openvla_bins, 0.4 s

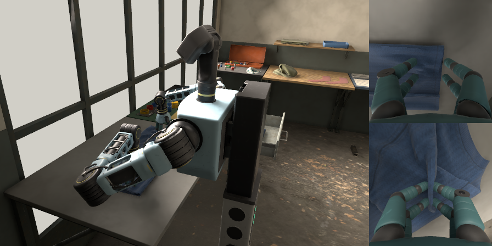R -112 58 1661, 8 88 47, 83 -32 46, 0, tips 19 -10 128, 19 6 127, -19 8 128, -19 -8 128. L -213 234 1206, -1 89 45, -33 42 -85, 49, tips 19 33 131, 19 -33 131, -19 -33 131, -19 33 131. Base. Camera 1512, 3 -91 -40

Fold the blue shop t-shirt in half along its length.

130 121 127 144 138 105 0 128 128 128 128 128 128 128 128 128 128 128 128 128 128 128 128 128 128 113 128 128 128 128 128 128 128 128 128 128 128 128 128 128 128
